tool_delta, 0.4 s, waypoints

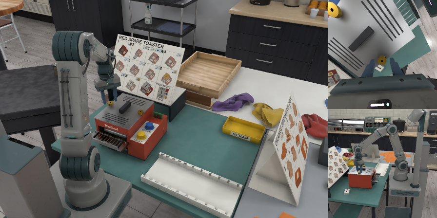R -257 712 1081, 0 100 0, -88 0 -47, 44. Base. Camera 913, 0 58 82, 100 0 0

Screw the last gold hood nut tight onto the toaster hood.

R524531426500500500540 B500500500
